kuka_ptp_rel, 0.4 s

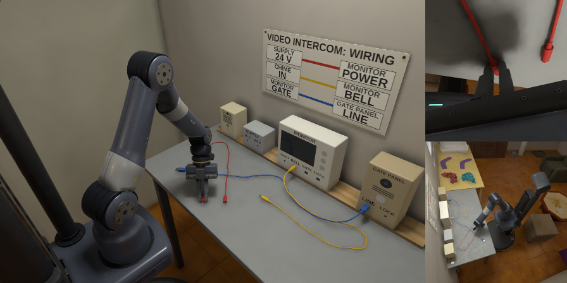R joints -15 44 103 -17 59 160, 366 23 17, -32 -34 -88, 73 -69 0, 11. Torso joints 472. Base. Camera -36 -611 768, 49 66 -56, 77 -64 -8

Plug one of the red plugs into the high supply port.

PTP_REL {A1 -1.76, A2 -5.56, A3 -3.20, A4 -2.77, A5 6.58, A6 -8.88}
GRIP(0.0)
